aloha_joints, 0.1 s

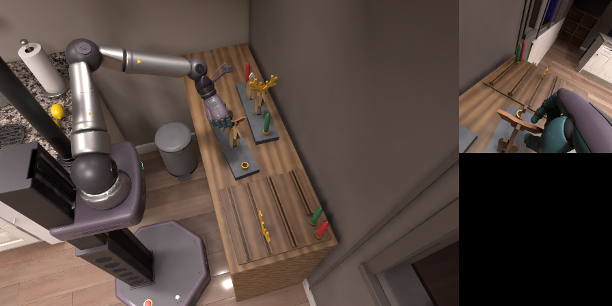R joints -87 68 -67 94 25 57 114, 482 239 228, 28 4 -96, 10 -99 -2, 9, tips 16 30 124, 16 64 126, 7 44 67, -10 40 61, -21 39 55. Torso joints 875. Base. Camera 364 -481 1142, 8 54 -84, 98 -21 -4
[-1.524, 1.187, -1.165, 1.638, 0.430, 0.999, 1.981, 0.09, 0.016, 0.030, 0.124, 0.016, 0.064, 0.126, 0.007, 0.044, 0.067, -0.010, 0.040, 0.061, -0.021, 0.039, 0.055, 0.875, 0.000, 0.000, 0.000]

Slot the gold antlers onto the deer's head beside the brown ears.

[-1.524, 1.187, -1.165, 1.638, 0.430, 0.999, 1.981, 0.09, 0.016, 0.030, 0.124, 0.016, 0.064, 0.126, 0.006, 0.043, 0.074, -0.010, 0.041, 0.062, -0.021, 0.039, 0.057, 0.875, 0.000, 0.000, 0.000]
